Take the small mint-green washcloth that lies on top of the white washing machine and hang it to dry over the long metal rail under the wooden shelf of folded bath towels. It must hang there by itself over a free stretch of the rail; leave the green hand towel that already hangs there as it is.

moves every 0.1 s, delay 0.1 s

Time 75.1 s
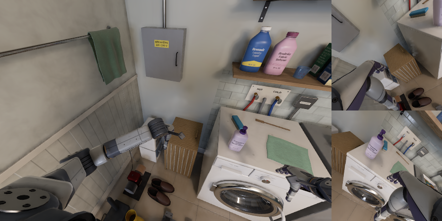C540 R628646305500600500535500594096t515488623i521606624m504606625r487607622l472604602e631527242 L505646363500600500465500406096t515512623i521394624m504394625r487393622l472396602e420613309 E521540

hold
E490497
E466488
E432476
E398465
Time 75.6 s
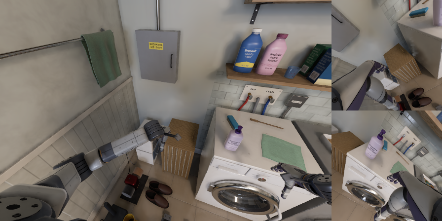C537 R619647318500600500525500597096t515488623i521606624m504606625r487607622l472604602e628528256 L490647363500600500475500403096t515512623i521394624m504394625r487393622l472396602e412613299 E514537

E376457
E368455
E379459
E406468
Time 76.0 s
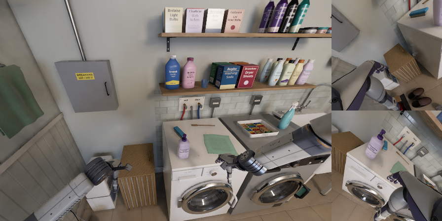C528 R568651360500600500479500598096t515488623i521606624m504606625r487607622l472604602e603531308 L432651343500600500521500402096t515512623i521394624m504394625r487393622l472396602e390617251 E488528

E443480
hold
hold
hold
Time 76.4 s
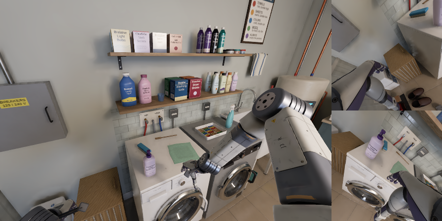C523 R532653372500600500455500589096t515488623i521606624m504606625r487607622l472604602e579533332 L405653321500600500545500411096t515512623i521394624m504394625r487393622l472396602e388619222 E473523

hold
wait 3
R502498502
R506495506502502500500
R513491512504503500500
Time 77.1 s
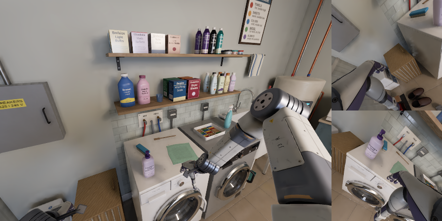C523 R532652373500600501455499589096t515488623i521606624m504606625r487607622l472604602e580533331 L405653321500600500545500411096t515512623i521394624m504394625r487393622l472396602e388619221 E473523

R520486518507505501500
R526481523508506501500
R532478525509508501500
R538476526511509501500
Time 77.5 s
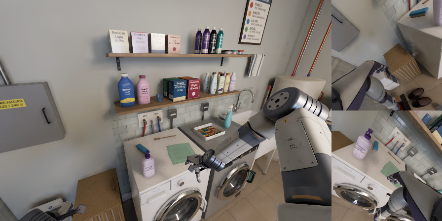C523 R540646381499600510461491592096t515488623i521606624m504606625r487607622l472604602e586532328 L405653321500600500545500411096t515512623i521394624m504394625r487393622l472396602e388619221 E473523

R542476525512511502500
R545477524512512502500e541510473
R547479521512512503500e542517471
R548483518511513503500e540522470
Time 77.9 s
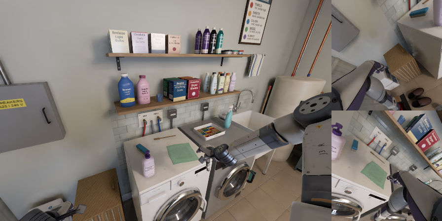C523 R560635393499596528479472594096t515488623i521606624m504606625r487607622l472604602e605535316 L405653321500600500545500411096t515512623i521394624m504394625r487393622l472396602e388619221 E473523

R544489514510513504500e537527470
R538496510509513505500e533536472
R529502507509513506500e529543474
R519509505507512506500e522550478
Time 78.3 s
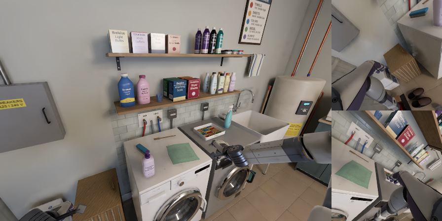C523 R576632398499591541498459591096t515488623i521606624m504606625r487607622l472604602e619549304 L405653321500600500545500411096t515512623i521394624m504394625r487393622l472396602e388619221 E473523

R509516504505511506500e515555482
R508525503502514506500e507559487
R515539498497522504500e498560494
R518553490490528502500e490561499
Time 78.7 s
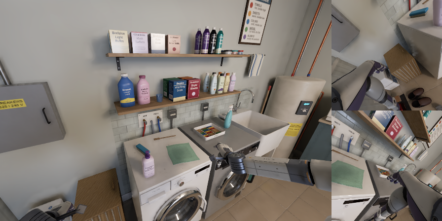C523 R581642399502590543522458588096t515488623i521606624m504606625r487607622l472604602e622572299 L405653321500600500545500411096t515512623i521394624m504394625r487393622l472396602e388619221 E473523

R507552486486526501500e484558502
R488539490486520502500e478554506
R470520499489514502500
R460507504491508503500
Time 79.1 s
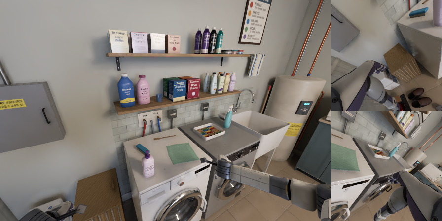C523 R580658395509596526547473584096t515488623i521606624m504606625r487607622l472604602e616590300 L405653321500600500545500411096t515512623i521394624m504394625r487393622l472396602e387619221 E473523

R456503504491505503500
R457501503491503503500e467528515
R458499502491501503500e468524514
R462497500492500503500e472518512
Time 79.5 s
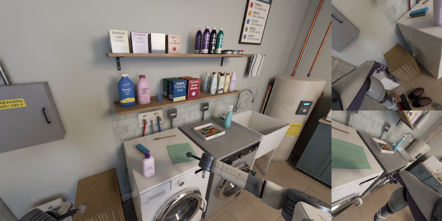C523 R560660396505599512554487583096t515488623i521606624m504606625r487607622l472604602e601606307 L405653321500600500545500411096t515512623i521394624m504394625r487393622l472396602e388619221 E473523

R467496500493499503500e477513511
R474495500495499502500e482508509
R483497500496499501500e488505506
R491498499498499501500
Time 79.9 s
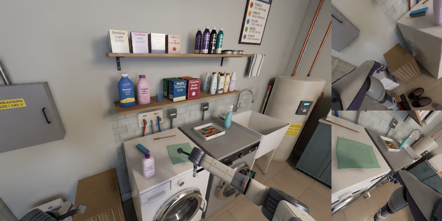C523 R549658395503600504553496585096t515488623i521606624m504606625r487607622l472604602e593610311 L405653321500600500545500411096t515512623i521394624m504394625r487393622l472396602e388619221 E473523

hold
hold
hold
hold
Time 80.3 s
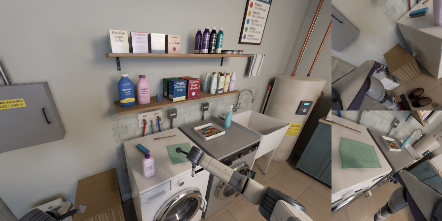C523 R548657395502600503552497585096t515488623i521606624m504606625r487607622l472604602e592610311 L405653321500600500545500411096t515512623i521394624m504394625r487393622l472396602e388619221 E473523

B502500500
B510500500
B523500500
B538500500
B551500500
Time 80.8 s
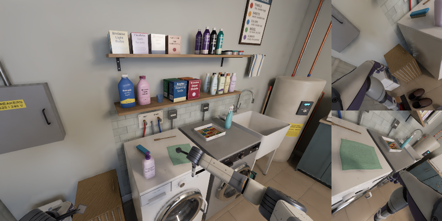C523 R548657396502600504552496585096t515488623i521606624m504606625r487607622l472604602e591610313 L404652322500600501545501411096t515512623i521394624m504394625r487393622l472396602e387619223 E473523

B559500500
B563499500
B562499500
B557500500
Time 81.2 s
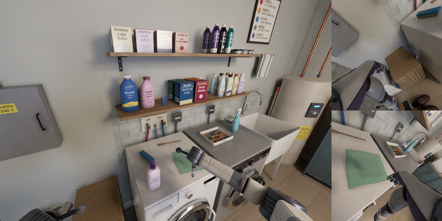C523 R548658395502600503552496585096t515488623i521606624m504606625r487607622l472604602e593610311 L405653321500600500545500411096t515512623i521394624m504394625r487393622l472396602e388619221 E473523

B550500500
B539500500
B524500500
hold
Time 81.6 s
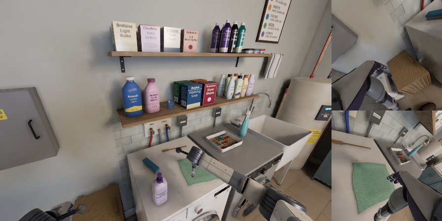C523 R549658394502600503552497585096t515488623i521606624m504606625r487607622l472604602e593610311 L405653320500600500545499411096t515512623i521394624m504394625r487393622l472396602e388619221 E473523

hold
hold
hold
hold
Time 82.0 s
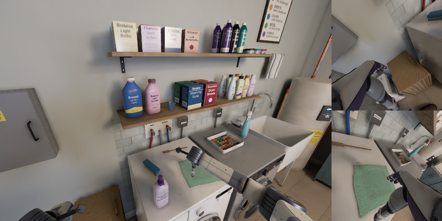C523 R548657395502600503552496585096t515488623i521606624m504606625r487607622l472604602e592610312 L404652321500600500545500411096t515512623i521394624m504394625r487393622l472396602e387619222 E473523

hold
hold
hold
hold
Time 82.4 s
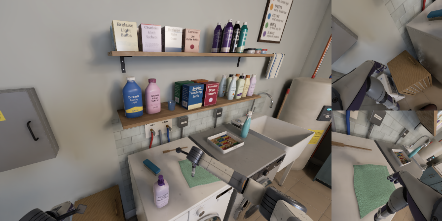C523 R548658395502600503552497585096t515488623i521606624m504606625r487607622l472604602e592610311 L405653321500600500545500411096t515512623i521394624m504394625r487393622l472396602e388619221 E473523

hold
R499502501t500501500i500499500m500499500r500499500l500499500
R498508501t500512501i500488501m500488500r500488500l500491505
R496516500t500511501i500487501l500492504
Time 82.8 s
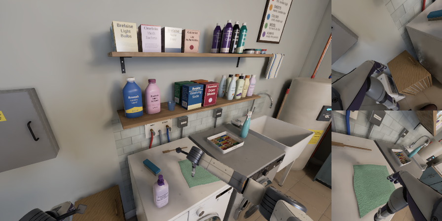C523 R548658395502600503552496585096t515488623i521605624m504606625r487607622l472604602e592610311 L405653321500600500545500411096t515512623i521394624m504394625r487393622l472396602e388619221 E473523

R494526499t500514501i500487501m500488500r500489500
R492532500t500512500i500489500m500488500r500488500l501490504
R493532500t500505500i500498500m500499500r500493500l500495502
R495528501t501516500i500492500m500496500r500493500l500495501
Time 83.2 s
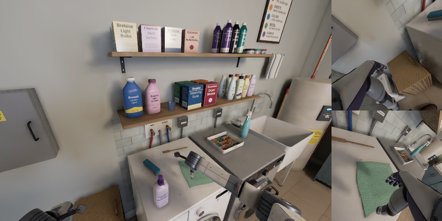C523 R545669395502600503552497585067t515506624i521587626m504589625r488589622l473591609e587615310 L405653321500600500545500411096t515512623i521394624m504394625r487393622l472396602e388619221 E473523

R498522501t500504500i500499500l500497500
R499518500t501517499i500491500m500493500
R500515499t499496500i500500499m500496500
R499513499i500501500
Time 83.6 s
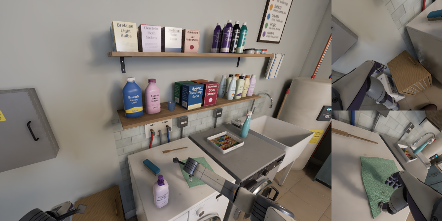C523 R545677395502600503552497585055t516515625i521583626m504587625r488585622l473587609e585618309 L405653321500600500545500411096t515512623i521394624m504394625r487393622l472396602e388619221 E473523

R500508500t499491500
hold
hold
hold
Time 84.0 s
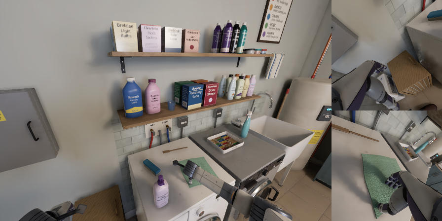C523 R545680395502600503552497585060t515509624i521585626m504585625r488585622l473587609e584619309 L405653321500600500545500411096t515512623i521394624m504394625r487393622l472396602e388619221 E473523

R500500500
R500502500
R500504500
R500504500
R500504500
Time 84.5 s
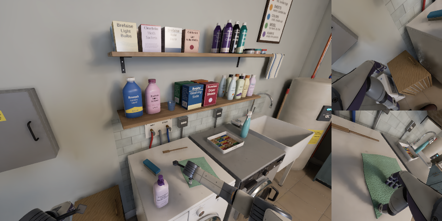C523 R545681395502600503552497585060t515509624i521585626m504584625r488585622l473587609e584619309 L405653321500600500545500411096t515512623i521394624m504394625r487393622l472396602e388619221 E473523

R500504500
R500504500t501500500
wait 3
Rt501506500i500496500m500495500r500495500l500495500
hold
